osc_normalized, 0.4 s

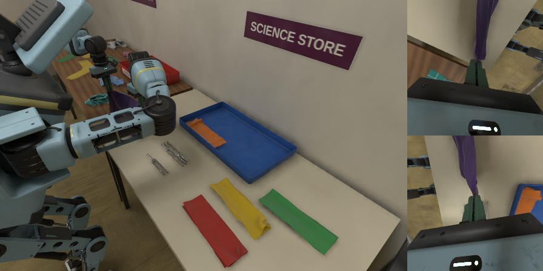R 492 -14 190, -1 12 -99, 98 20 1, 2. L 444 230 190, 2 -12 -99, -98 -18 1, 2. Base. Camera 105 -842 714, 53 58 -62, 75 -66 2

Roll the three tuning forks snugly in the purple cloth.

[-0.230, -0.050, 0.253, 0.044, 0.011, -0.128, 0.95, -0.113, -0.029, 0.257, -0.053, -0.008, -0.124, 0.95, 0.000, 0.000, 0.000]
